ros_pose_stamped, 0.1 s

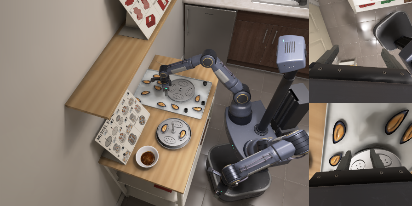R 530 -433 81, 0 1 -100, -7 -100 -1, 47. L 377 343 181, 6 -6 -100, -70 -71 0, 110. Base. Camera 664 682 1503, -2 -59 -81, -98 16 -10
right_pose: {position: {x: 0.5298, y: -0.4332, z: 0.0814}, orientation: {x: -0.999, y: 0.034, z: -0.001, w: 0.003}}
right_gripper: {position: 0.0473}
left_pose: {position: {x: 0.3769, y: 0.3429, z: 0.1809}, orientation: {x: 0.925, y: -0.378, z: 0.042, w: 0.016}}
left_gripper: {position: 0.1100}
base: {forward: 0.0000, left: 0.0000, turn_left: 0.000}

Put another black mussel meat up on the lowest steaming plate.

right_pose: {position: {x: 0.5365, y: -0.4892, z: 0.0775}, orientation: {x: -0.993, y: 0.116, z: -0.002, w: -0.001}}
right_gripper: {position: 0.0503}
left_pose: {position: {x: 0.3769, y: 0.3430, z: 0.1809}, orientation: {x: 0.925, y: -0.378, z: 0.041, w: 0.016}}
base: {forward: -0.0001, left: 0.0001, turn_left: 0.000}
